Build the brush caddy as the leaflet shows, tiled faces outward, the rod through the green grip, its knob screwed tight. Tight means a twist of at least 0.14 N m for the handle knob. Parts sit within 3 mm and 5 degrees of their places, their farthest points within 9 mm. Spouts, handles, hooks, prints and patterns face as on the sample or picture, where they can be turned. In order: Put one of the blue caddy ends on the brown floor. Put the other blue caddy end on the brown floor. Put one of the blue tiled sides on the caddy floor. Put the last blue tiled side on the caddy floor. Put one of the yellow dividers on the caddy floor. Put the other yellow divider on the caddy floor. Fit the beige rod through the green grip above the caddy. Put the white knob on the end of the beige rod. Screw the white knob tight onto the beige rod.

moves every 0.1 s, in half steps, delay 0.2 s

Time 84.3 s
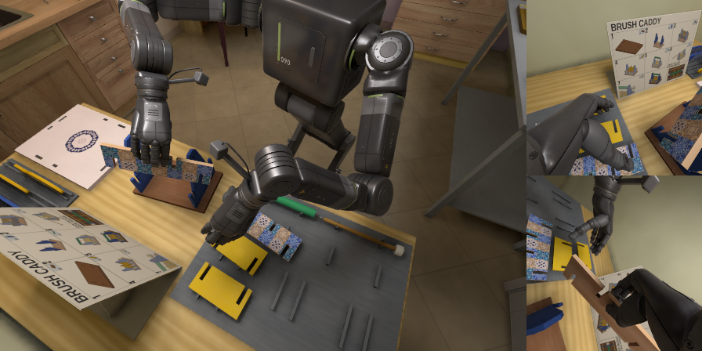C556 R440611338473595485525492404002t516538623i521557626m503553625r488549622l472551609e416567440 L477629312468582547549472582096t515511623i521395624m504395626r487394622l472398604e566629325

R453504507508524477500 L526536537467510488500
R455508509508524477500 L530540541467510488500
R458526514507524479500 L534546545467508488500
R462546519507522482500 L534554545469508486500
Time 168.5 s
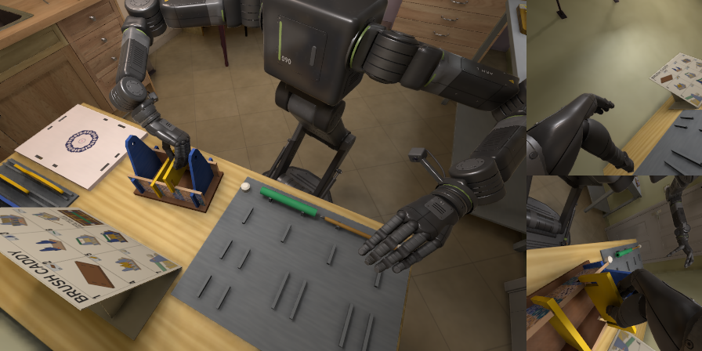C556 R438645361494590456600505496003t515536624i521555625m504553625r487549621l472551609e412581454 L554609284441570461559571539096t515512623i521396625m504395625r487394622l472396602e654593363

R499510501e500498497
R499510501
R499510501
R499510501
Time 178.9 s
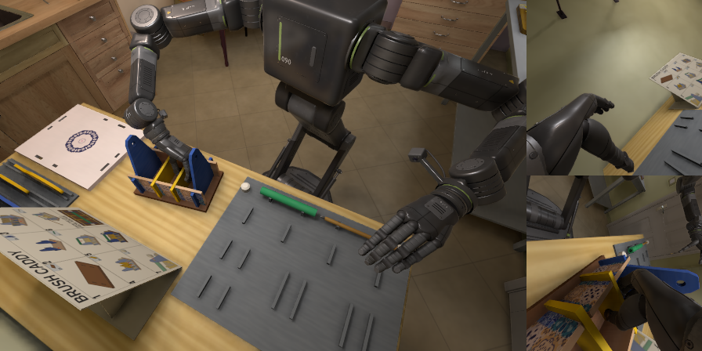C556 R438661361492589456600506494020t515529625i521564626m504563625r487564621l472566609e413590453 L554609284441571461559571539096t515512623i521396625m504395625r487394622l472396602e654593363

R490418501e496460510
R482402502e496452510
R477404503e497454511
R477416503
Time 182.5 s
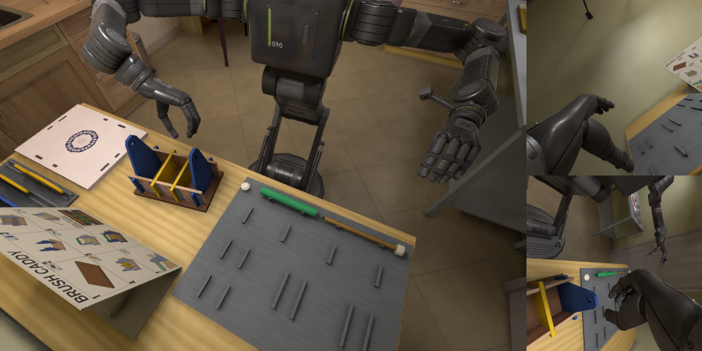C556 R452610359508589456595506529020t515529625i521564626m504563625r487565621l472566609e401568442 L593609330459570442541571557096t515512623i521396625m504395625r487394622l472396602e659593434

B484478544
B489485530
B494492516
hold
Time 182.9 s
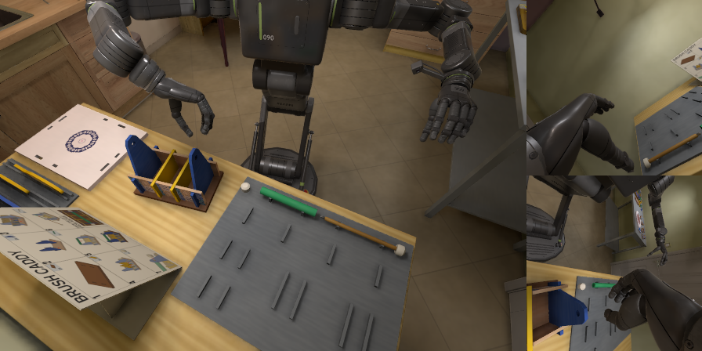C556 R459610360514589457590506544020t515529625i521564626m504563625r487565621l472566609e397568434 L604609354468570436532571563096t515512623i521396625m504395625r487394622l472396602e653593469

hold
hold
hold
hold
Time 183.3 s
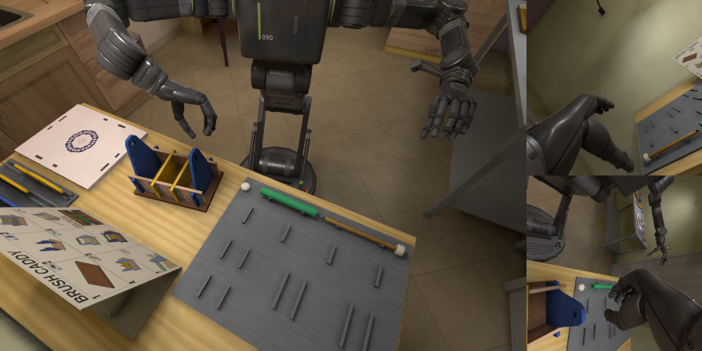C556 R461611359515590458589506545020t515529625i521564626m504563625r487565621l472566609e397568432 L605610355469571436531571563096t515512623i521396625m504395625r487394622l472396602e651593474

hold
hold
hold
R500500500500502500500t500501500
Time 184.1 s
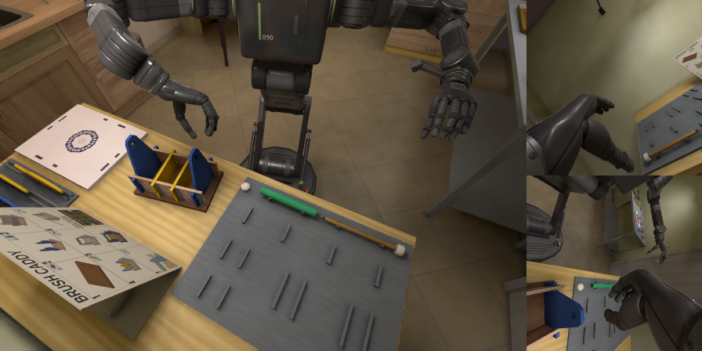C556 R462611359514589457591505541025t515527625i521567626m504567625r487567621l472569609e396568433 L606609356469571436531571563096t515512623i521396625m504395625r487394622l472396602e651593475

R528516488501534490500l500506500
R530516490503536489500t500498500e499492504
R530518490503536489500l500501500
R528518488503536491500
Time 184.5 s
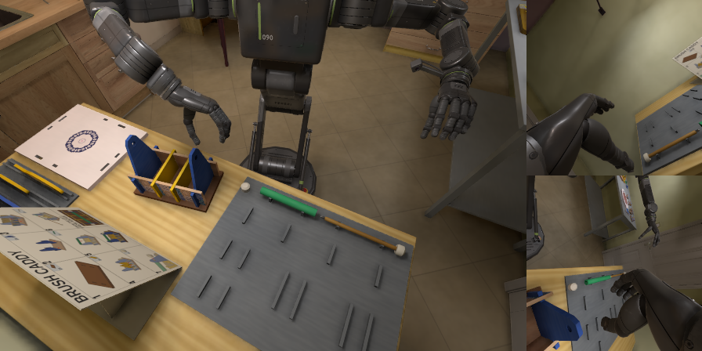C556 R468615357510590457598499519050t515514625i521579626m504579625r487579621l472581609e396569433 L606609356469571436531571563096t515512623i521396625m504395625r487394622l472396602e651593475

R530518487503536491500
R531518488501534490500
R530518490501534490500
R528516488504536490500e528450483
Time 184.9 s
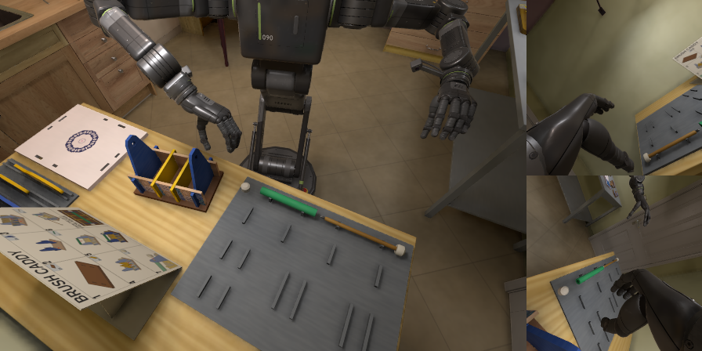C556 R474619354504590457599492492050t515514625i521579626m504580625r487579621l472582609e397566432 L605609356469570436531571563096t515512623i521396625m504395625r487394622l472396602e651593475

R527514490504534490500
R525514491503532491500e541444478
R524516493503530491500e532470479
R525516491503530491500
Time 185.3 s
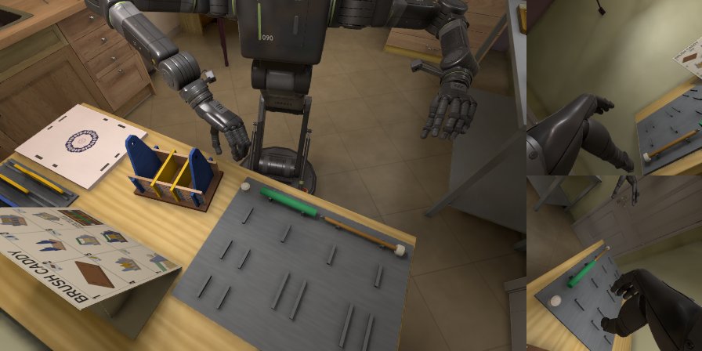C556 R480623352499591459594486468050t515514625i521579626m504580625r487579621l472582609e403556428 L606609356469571436531571563096t515512623i521396625m504395625r487394622l472396602e651593475

R524516490503532491500
R525516486501534490500
R527516484501536490500
R528516486501536490500
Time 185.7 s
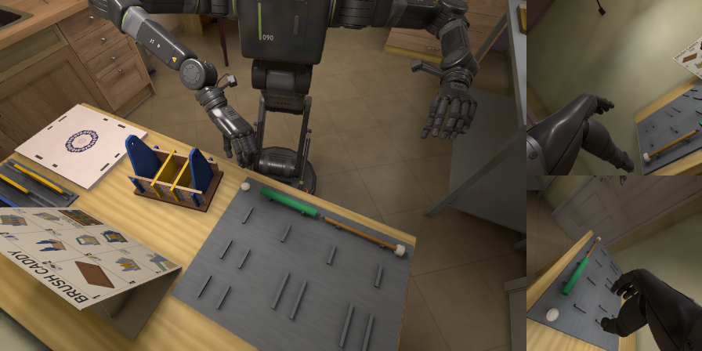C556 R486626351495592461583482447050t515514625i521579626m504580625r487579621l472582609e407557423 L606609356469570436531571563096t515512623i521396625m504395625r487394622l472396602e651593475

R530516487503536489500
R528516488503536489500
R528516488501536490500
R528516488501536490500e545524466
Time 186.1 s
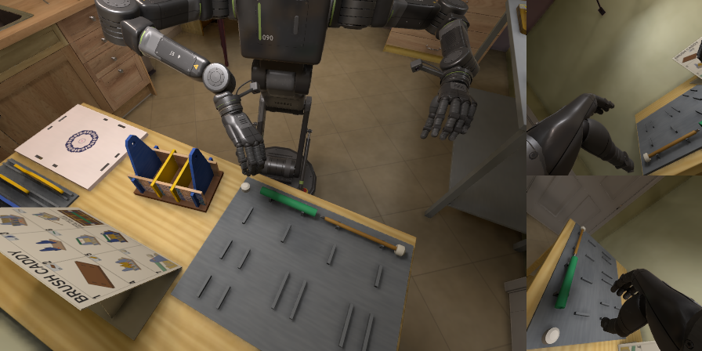C556 R493630348493593465565478427050t515514625i521579626m504580625r487579621l472582609e411569417 L606609356469571436531571563096t515512623i521396625m504395625r487394622l472396602e651593475

R528518488503536491500e548524466
R530518487503536491500e553526466
R530520490504536490500e554526468
R528514488501534490500
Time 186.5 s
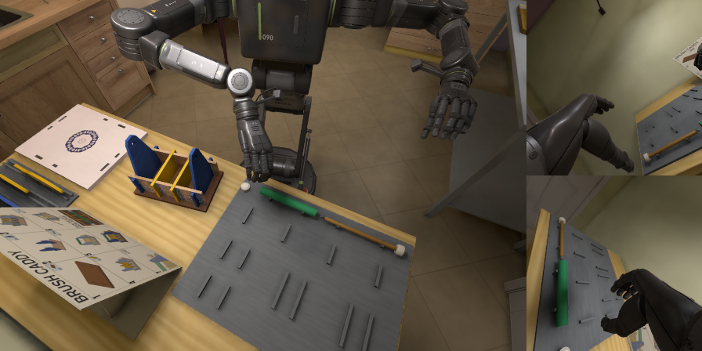C556 R499634345490594469541475412050t515514625i521579626m504580625r487579621l472582609e419575410 L606610356469571436531571563096t515512623i521396625m504395625r487394622l472396602e651593475

R528518488503534491500
R528518488503536491500
R528518488503536491500
R528518488503534491500
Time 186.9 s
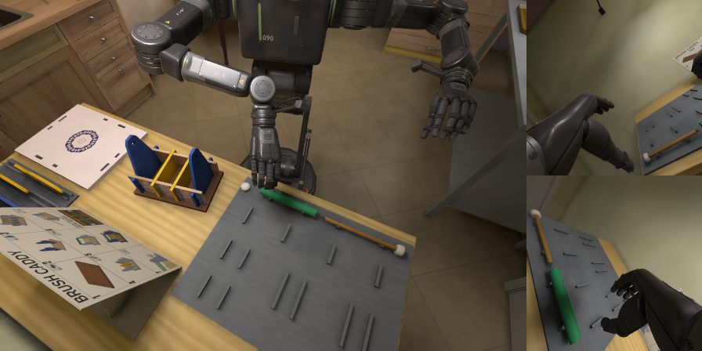C556 R506638343489596474516476404050t515514625i521579626m504580625r487579621l472582609e431581404 L606609356469571436531571563096t515512623i521396625m504395625r487394622l472396602e651593475

R528516488501534490500
R528518488503536489500e566520487
R527520487504536490500
R528526486503534491500
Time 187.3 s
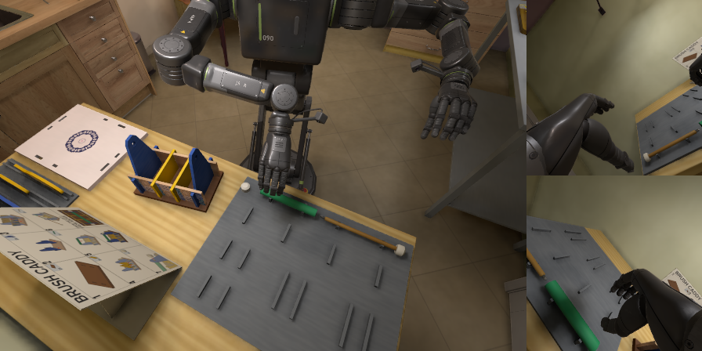C556 R512642340490597478488477403050t515514625i521579626m504580625r487579621l472582609e443587400 L606610356469571436531571563096t515512623i521396625m504395625r487394622l472396602e651593475

R525536486503532491500e565550500
R520546486501528493500e559568508
R511556486500522494500e548570514
R503552489500512497500
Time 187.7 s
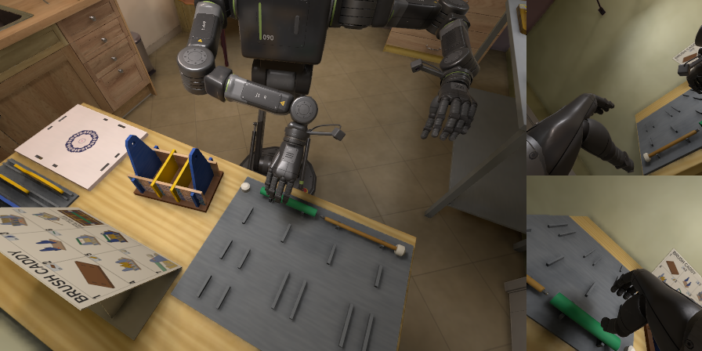C556 R518649337492598484463482409050t515514625i521579626m504580625r487579621l472582609e457593399 L606610356469571436531571563096t515512623i521396625m504395625r487394622l472396602e651593475

R497540494
R496516499
hold
R497498500
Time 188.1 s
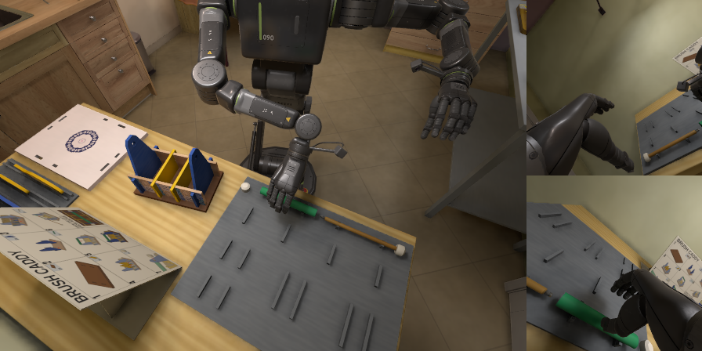C556 R520659335492599485456483412050t515514625i521579626m504580625r487579621l472582609e464604401 L606609356469571436531571563096t515512623i521396625m504395625r487394622l472396602e651593475

hold
Rt500488500i500488500m500488500r500489500l500489500
Rt501479500i501491501m499490501r498488501l499483500
Rt501480499i501482496m500483494r500483496l500483500
Rt500485498i500482495m501483493r501483494l501484498
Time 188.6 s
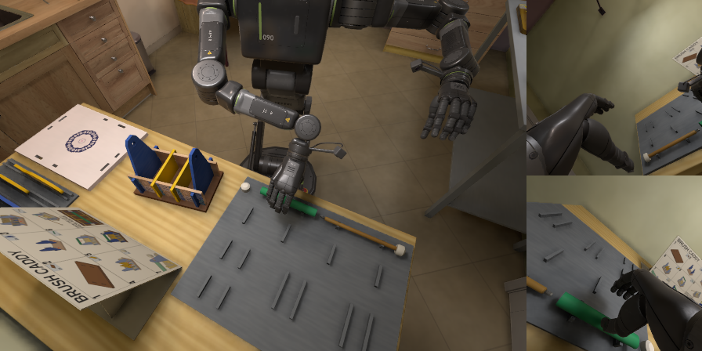C556 R519659335492598485456483412050t515512625i521576626m504577625r487577622l472579609e464604401 L606609356469571436531571563096t515512623i521396625m504395625r487394622l472396602e651593475

Ri499483494m501484492r502484493l503486497
Ri498484493m501486493r502487495l504489497
Ri499485493m500487493r502488495l503494498
Rm500488493r501491496
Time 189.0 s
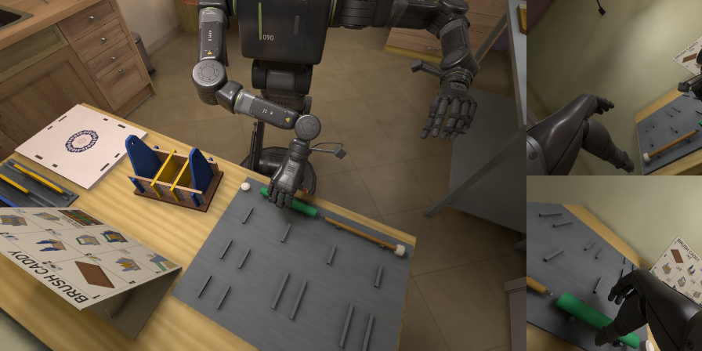C556 R519659335492598485456483412051t515489623i521554621m505556619r488555616l473556608e464604401 L606609356469570436531571563096t515512623i521396625m504395625r487394622l472396602e651593475

hold
Ri499499499
hold
hold
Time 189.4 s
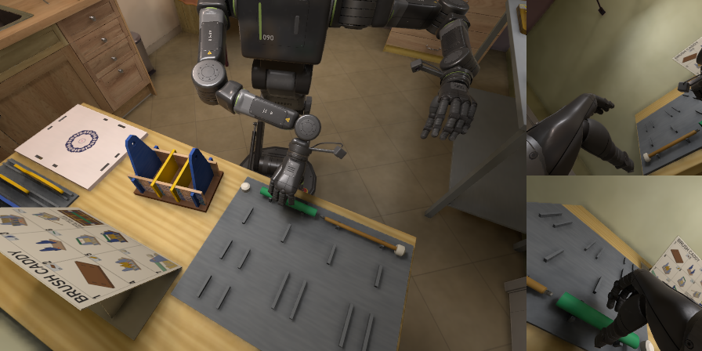C556 R519659335492598485456483412037t515488623i521540614m505541610r489543611l476551606e464604401 L606609356469571436531571563096t515512623i521396625m504395625r487394622l472396602e651593475

R496512496
R493528490e509524508
R494538492499498499500e510536513
R496536496e509530511
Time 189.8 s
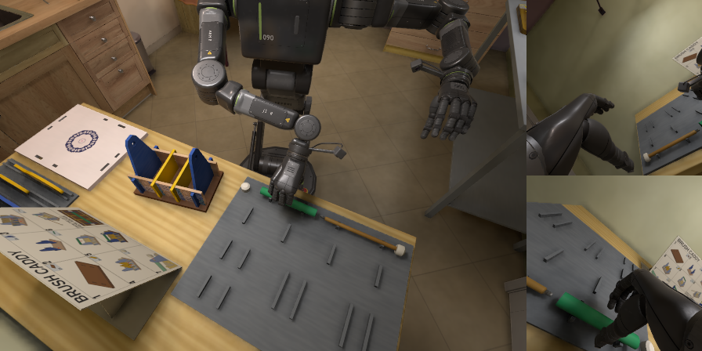C556 R519660335492598485456483412036t515488623i520539614m505540610r489542611l476551606e464605401 L606609356469570436531571563096t515512623i521396625m504395625r487394622l472396602e651593475

R497530500
R501522504500500500500
R501510504
hold
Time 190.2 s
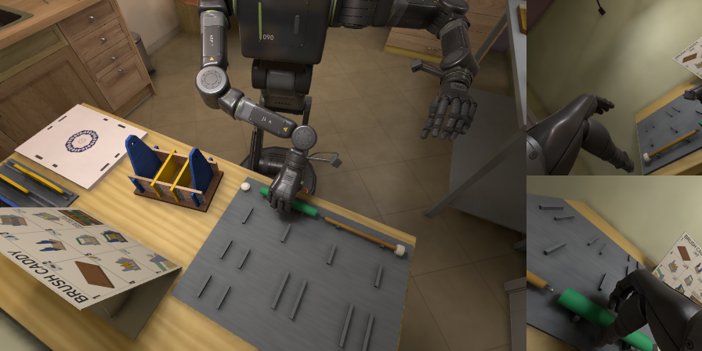C556 R519668333492598484457482412036t515488623i520539614m505540610r489542611l476551606e465611404 L606610356469571436531571563096t515512623i521396625m504395625r487394622l472396602e651593475

hold
hold
hold
hold
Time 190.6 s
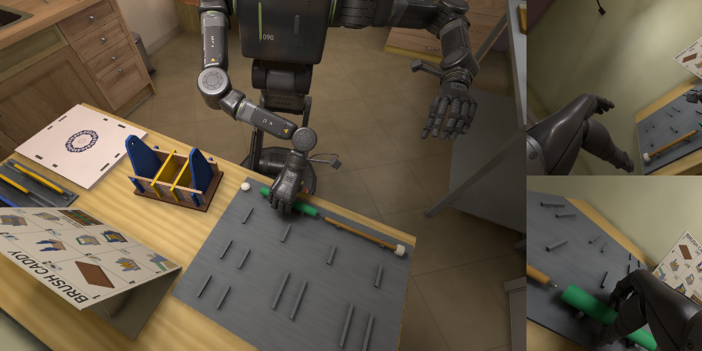C556 R519669334492598484457482412036t515488623i520539614m505540610r489542611l476551606e466611404 L606609356469570436531571563096t515512623i521396625m504395625r487394622l472396602e651593475

R497496500
hold
hold
hold
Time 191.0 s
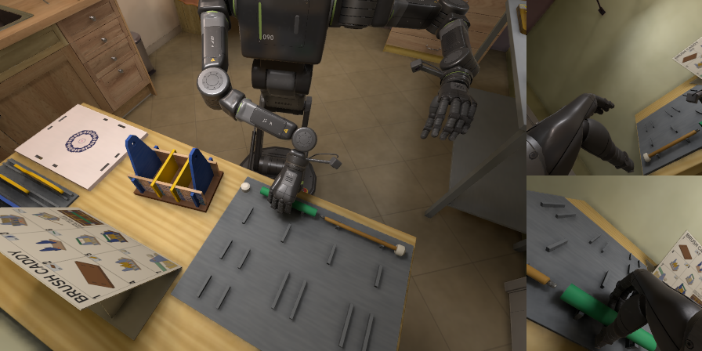C556 R519669334492598484457482412036t515488623i520539614m505540610r489542611l476551606e465611404 L606609356469571436531571563096t515512623i521396625m504395625r487394622l472396602e651593475

Rt499506501
Rt497514503
Rt496522503
Rt497520502
Rt497521501
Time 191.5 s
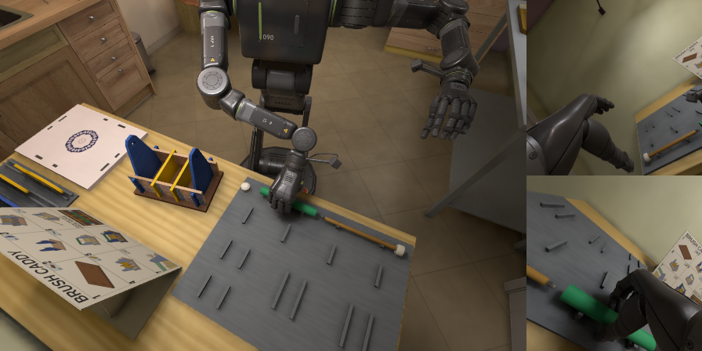C556 R519669334492598484457482412027t513497625i520539614m505540610r489542611l476551606e465611404 L606609356469570436531571563096t515512623i521396625m504395625r487394622l472396602e651593475

Rt495522500
Rt494523499i500498498
Rt493522499i499495497m500496497
Rt493521498i500493495m500494495r500498499
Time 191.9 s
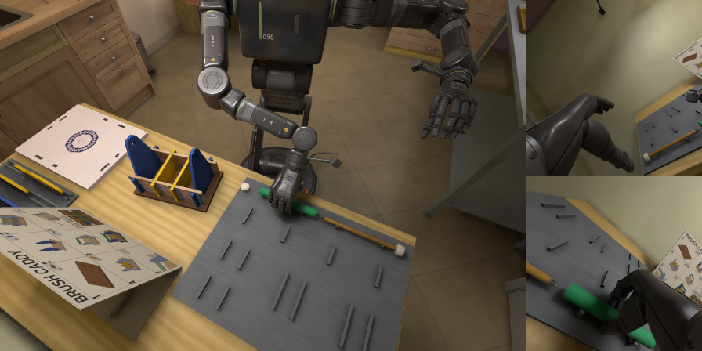C556 R519669334492598484457483412022t511506626i521542615m505542611r489543611l476551606e465611404 L606609356469570436531571563096t515512623i521396625m504395625r487394622l472396602e651593475

hold
Ri499493495r501496498
hold
hold
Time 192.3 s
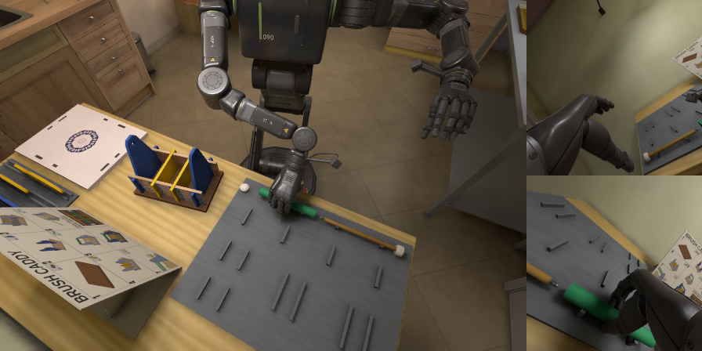C556 R519669334492598484456482412021t509507626i520542615m505543611r488543611l475550606e466611404 L606609356469570436531571563096t515512623i521396625m504395625r487394622l472396602e651593475

R499474501 Lt500498501i500502501m500504501r500502500l500502501
R497446500 Lt500493501i500508500m500509500r500508500l500506503
R489420503497500500500t502519500i499498499r501499499 Lt500488501i500511500m500512500r500511500l500508504
R476408507496498501500t504519500i499497498r501498497e465458485 L496498499501500499500t500487501i500511500m500512500r500511500
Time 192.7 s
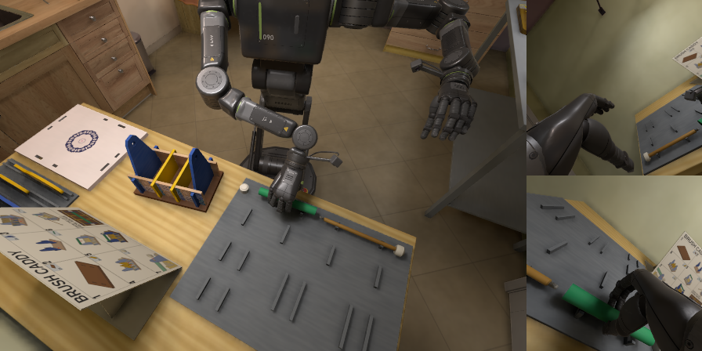C556 R519665334492598484456482412021t508506625i520541615m505542611r488543612l474550606e465611404 L606610356469571436531571563096t515511623i521398625m504397625r487395622l472397603e651593475

R459406513494498503500t504519500i500495497m500495496r501497497e448456488 L496504484506502494500i500511500m500512500r500511500l500505502
R444414517492498503500t500519499r501496497e436460493 L497510466511506486500i500512500m500512500r500511500l500507503
R435418517489496503500t498519499i499494495r502496497 L494520449517510480500t500497498i500511500m500512500r500511500l500512502
R429420517487496504500t496518499i500493495r502495497 L490526436522510477500t500493499i500511500m500512500r500511500l500516502
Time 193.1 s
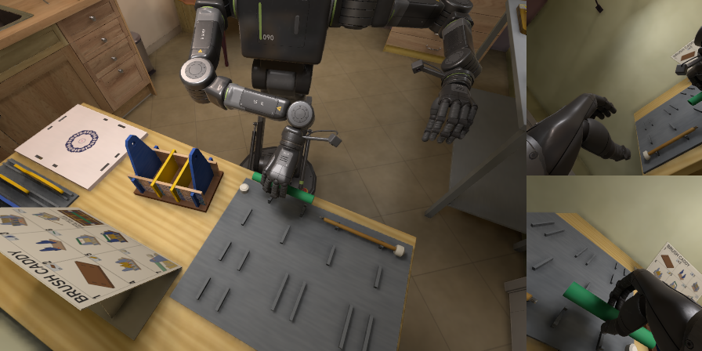C556 R513647336491598480458478412020t511507626i520542616m505542611r488542610l474550606e457603401 L606611354470573439534568565068t515496626i521413626m504413625r488410622l472406607e652591472

R427424520487496507500 L484530428524510476500t500490500i500512500m500512500r500512500l500513500
R425428522487496507500 L480530427524508476500t500489500i500506500m500505500r500511500l500511500
R422430522486494506500t500518500r501500500e422462522 L481522445518504481500t500489500i500505500m500504500r500506500l500504500
R420434525486494506500t499518500e418460529 L481516462513502487500t500489500i500502500m500502500r500503500l500504500
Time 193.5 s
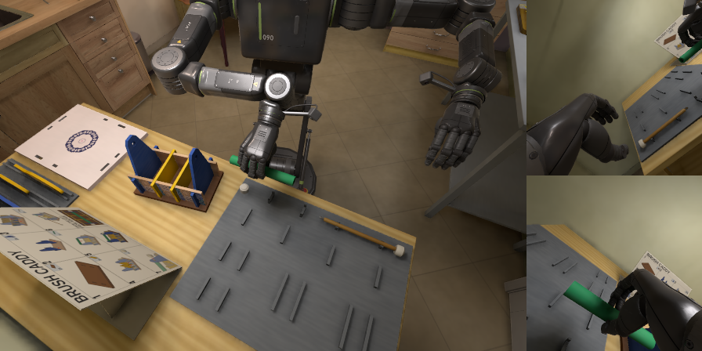C556 R498630339488595470462468413020t511507626i520542615m505542611r489542610l475550606e440595402 L604617340479586454549550571046t515488625i521428626m504428625r488425622l473423609e654583454

R417438527486496506500t498518499 L471524455514502489500t500497499i500504499m500503499
R414442527486496506500t497518499 L460536438520502486500t501484496i500510497m500506498
R411448525484496504500 L461534445518500487500t500499500i501500500m500499500
R408454525483494506500t497518499r500498499e414478564 L466528461514498491500t500489498i500503499m500501500
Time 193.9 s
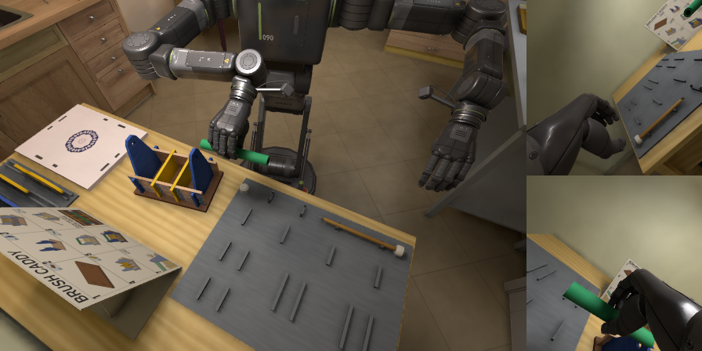C556 R481616344486590459466457416020t510507626i520542615m505543611r490543611l476550606e422588409 L599623329487593466555535575031t515478624i521432625m504431625r488430622l473428609e651580436

R404458529483494506500e419482574 L457536464516496493500t499505502i500494502m500498502
R404462532482494507500e420486584 L442550457518494493500i500496501m500499501
R400474530482494507500e422494597 L436556457520494494500
R398486529482494507500e430502605 L443554466518494496500
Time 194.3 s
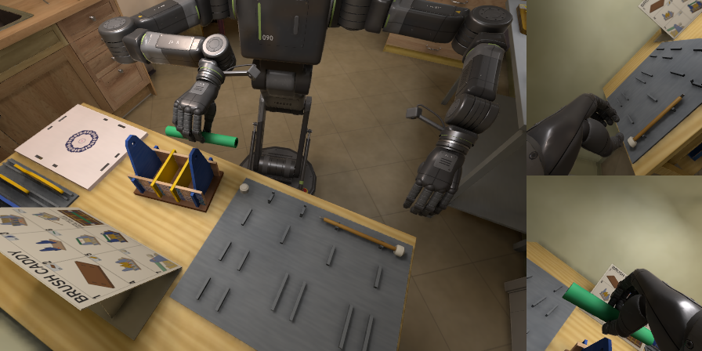C556 R461606349484584448472446421020t509507625i520541615m505543611r490543611l476550606e404584422 L591632319494598479556521580025t515472624i521433625m504431625r488430622l473428609e644579419

R397498530482494507500e437508615 L452548475516492496500
R403512530483494506500e449510615 L459550482513492498500
R424534526486496506500 L465562488510494499500e459516459
R449550517490498504500 L472572489507496499500e459518462
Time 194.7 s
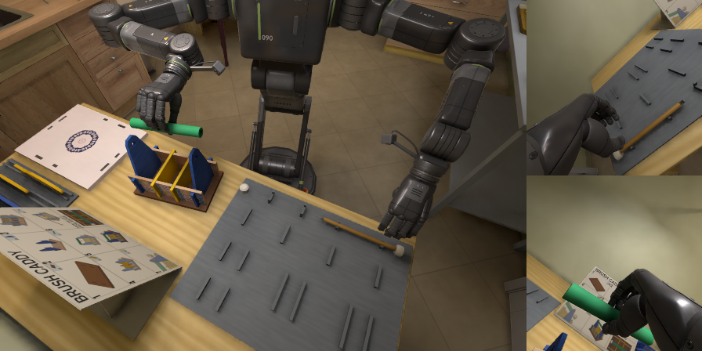C556 R439604354483575436479434428020t509507625i520541615m505543611r490543611l476550606e388584445 L579644312498600492552508585030t515476625i521431625m504431626r488430622l473428609e632580403

R475554509496498501500 L483566492504498499500
R492546503 L494552494
R500524500 L500526500
R501506501
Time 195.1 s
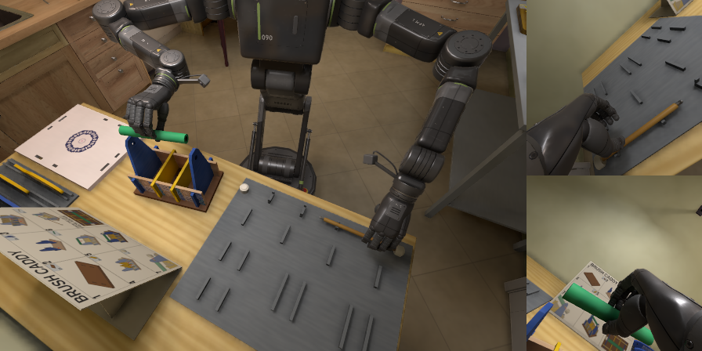C556 R429614357483571432482430431020t509507625i520541615m505543611r490543611l476550606e383587459 L574659310499600497550503586030t515476625i521431625m504431626r488430622l473428609e624584396

hold
hold
L500496500
hold
